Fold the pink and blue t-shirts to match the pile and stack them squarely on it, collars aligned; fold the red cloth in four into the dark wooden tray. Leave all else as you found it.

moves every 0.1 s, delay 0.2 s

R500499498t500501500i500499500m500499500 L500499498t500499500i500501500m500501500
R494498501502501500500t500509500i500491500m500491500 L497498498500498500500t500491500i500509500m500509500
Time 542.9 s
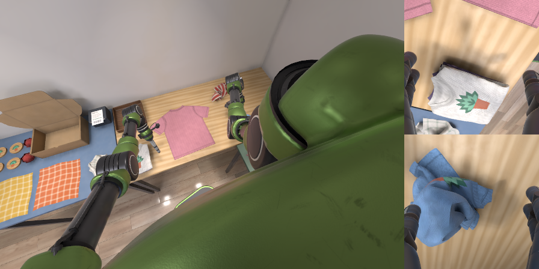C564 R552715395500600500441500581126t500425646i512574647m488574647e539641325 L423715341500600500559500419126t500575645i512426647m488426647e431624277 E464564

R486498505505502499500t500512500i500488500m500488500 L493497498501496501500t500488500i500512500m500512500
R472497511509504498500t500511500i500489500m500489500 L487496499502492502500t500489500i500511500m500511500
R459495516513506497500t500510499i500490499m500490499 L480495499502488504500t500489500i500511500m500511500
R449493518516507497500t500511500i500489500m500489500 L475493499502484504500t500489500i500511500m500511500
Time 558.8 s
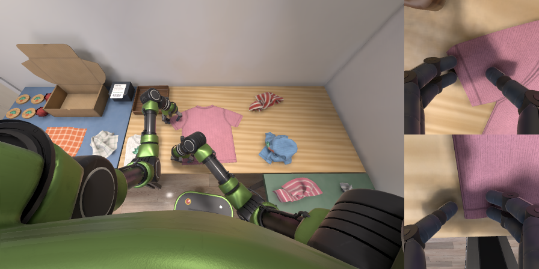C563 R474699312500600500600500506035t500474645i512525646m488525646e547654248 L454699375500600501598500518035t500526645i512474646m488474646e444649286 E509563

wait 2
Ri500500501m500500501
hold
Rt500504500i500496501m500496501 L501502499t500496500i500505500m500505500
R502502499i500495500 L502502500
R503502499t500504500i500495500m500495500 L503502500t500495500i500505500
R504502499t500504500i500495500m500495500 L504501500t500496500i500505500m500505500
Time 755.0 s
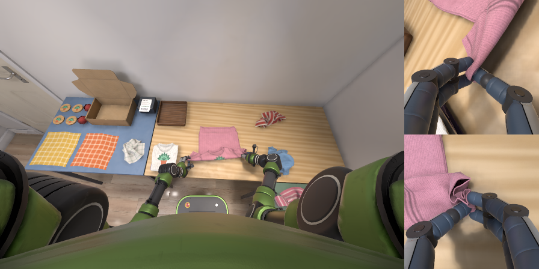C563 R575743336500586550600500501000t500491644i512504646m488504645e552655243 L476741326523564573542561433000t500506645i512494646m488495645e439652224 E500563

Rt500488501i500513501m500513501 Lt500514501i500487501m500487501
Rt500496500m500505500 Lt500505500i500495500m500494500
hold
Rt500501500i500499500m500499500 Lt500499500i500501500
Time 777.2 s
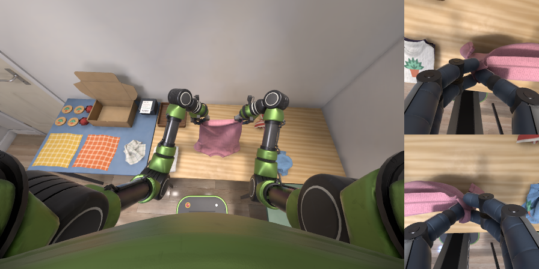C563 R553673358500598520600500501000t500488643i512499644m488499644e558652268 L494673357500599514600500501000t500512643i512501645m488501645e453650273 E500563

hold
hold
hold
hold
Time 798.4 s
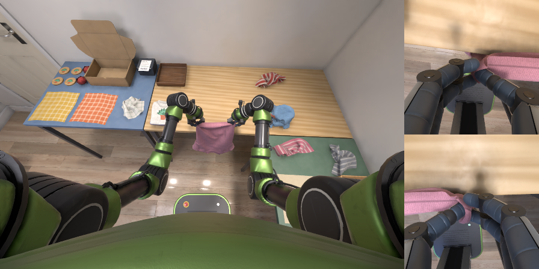C563 R547690364500599517600500501000t500488643i512499644m488499644e557651271 L489690364500600509600500501000t500512643i512501645m488501645e451649276 E500563

B516500500
B526500500
L499502503 B535500500
B543500501
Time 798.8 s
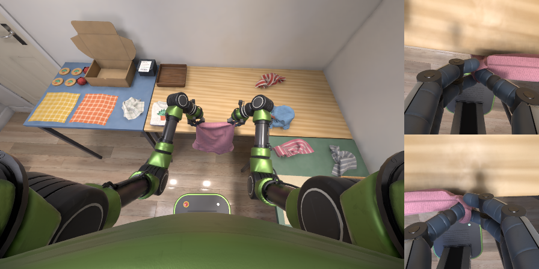C563 R547690365500598517600500501000t500488643i512499644m488499644e557651273 L489690365500600509600500501000t500512643i512501645m488501645e451649278 E500563

B549500501
B553500500
B556500500
B558500501
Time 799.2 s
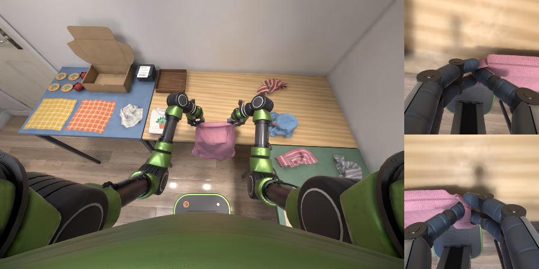C563 R547690365500599517600500501000t500488643i512499644m488499644e557651271 L489690365500600509600500501000t500512643i512501645m488501645e451649277 E500563

B557500501
B555500500
B551500500
B545500500
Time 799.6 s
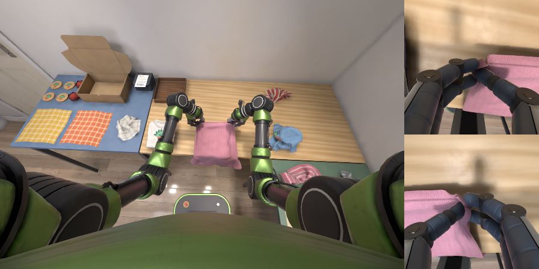C563 R547690365500599517600500501000t500488643i512499644m488499644e557651271 L489690365500600509600500501000t500512643i512501645m488501645e451649276 E500563

B538500501
B530500500
B521500500
B511500500
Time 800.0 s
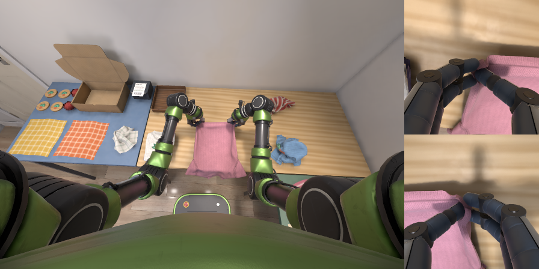C563 R547690364500599517600500501000t500488643i512499644m488499644e557651269 L489691364500600509600500501000t500512643i512501645m488501645e451649275 E500563

hold
hold
hold
hold
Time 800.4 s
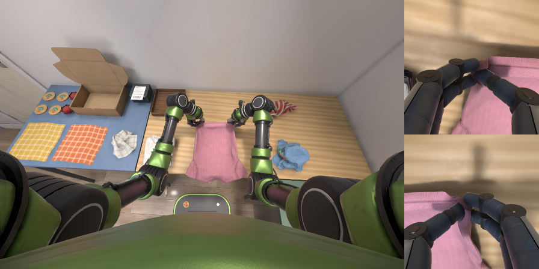C563 R547690364500599517600500501000t500488643i512499644m488499644e557651269 L489690364500600509600500501000t500512643i512501645m488501645e451649275 E500563

hold
hold
hold
hold
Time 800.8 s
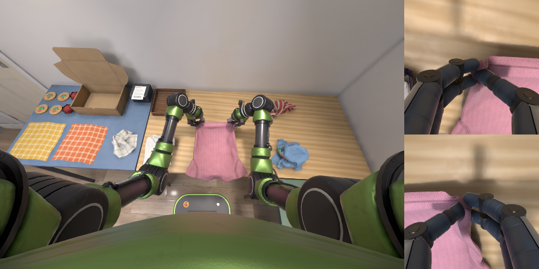C563 R547690365500599517600500501000t500488643i512499644m488499644e557651271 L489690365500600509600500501000t500512643i512501645m488501645e451649277 E500563

hold
hold
hold
hold
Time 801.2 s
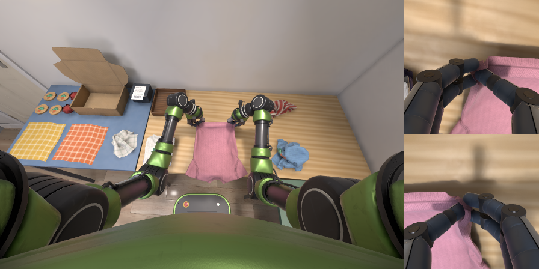C563 R547690364500599517600500501000t500488643i512499644m488499644e557651271 L489690364500600509600500501000t500512643i512501645m488501645e451649276 E500563

hold
hold
hold
hold
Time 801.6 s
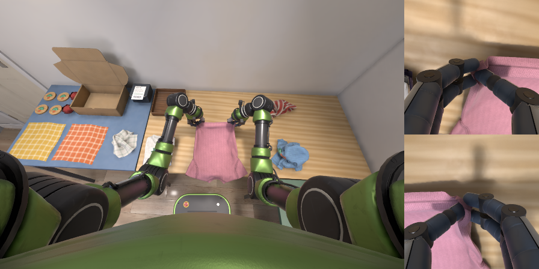C563 R547690364500599517600500501000t500488643i512499644m488499644e557651271 L489690365500600509600500501000t500512643i512501645m488501645e451649276 E500563

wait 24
R500501503 L500501503
R500503508 L500503508
R500507515499500500500 L500507515
R500510521 L500510520
R500512524498500500500 L500512524
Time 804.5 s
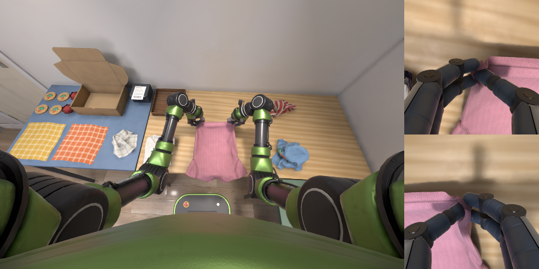C563 R548691366500599517600500501000t500488643i512499644m488499644e557651272 L489691366500600509600500501000t500512643i512501645m488501645e452649277 E500563

R500512526 L500512525
R499513525499501500500 L499512525
R499513525499501500500 L499513524
R499513525 L499513524
